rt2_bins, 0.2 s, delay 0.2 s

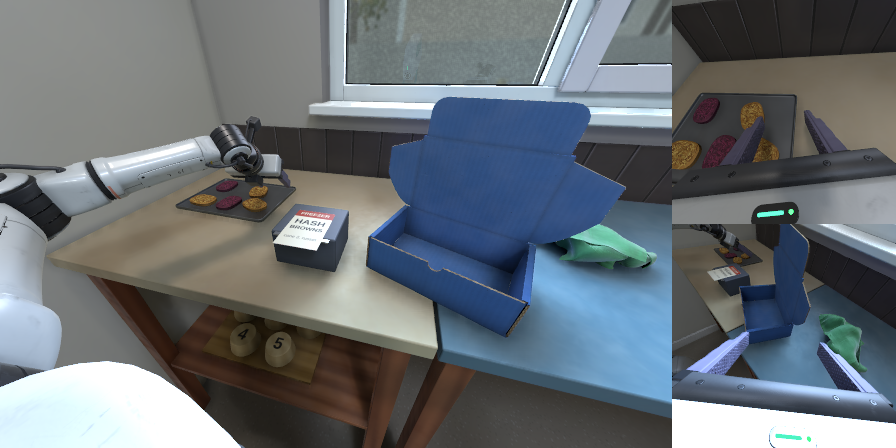R 530 -210 226, 35 71 -61, 90 -44 0, 128. L 586 586 73, 68 39 -63, 50 -86 0, 75. Base. Head 34 33. Camera 144 50 350, 69 48 -54, 57 -82 0

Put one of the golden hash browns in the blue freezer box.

0 128 128 128 128 128 128 0 129 154 124 128 127 135 106 128 128 128 128 128
